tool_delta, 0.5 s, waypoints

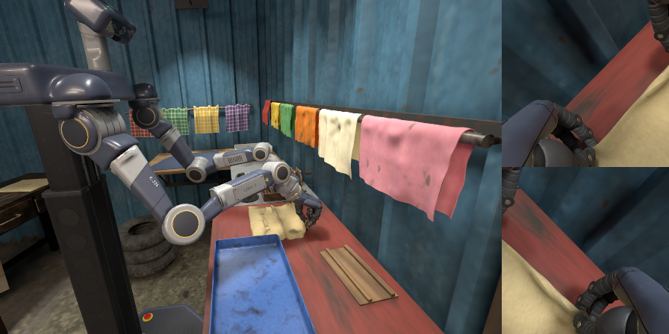R 170 431 729, 2 100 0, 95 -2 31, 0, tips 20 49 121, 26 61 126, 7 51 122, -10 43 56, -22 41 51. L 148 430 921, 2 100 0, -99 2 10, 0, tips 18 -50 120, 25 -60 125, 5 -52 122, -10 -43 56, -22 -42 51. Base. Camera 1290, -1 29 96, 100 5 0

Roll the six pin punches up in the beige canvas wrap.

R501497493500500500500t499522487i495481493m498491495r499500500l500500500 L501502492500500500500t502479488i496518493m500507496r499500500l500500500 B500500500
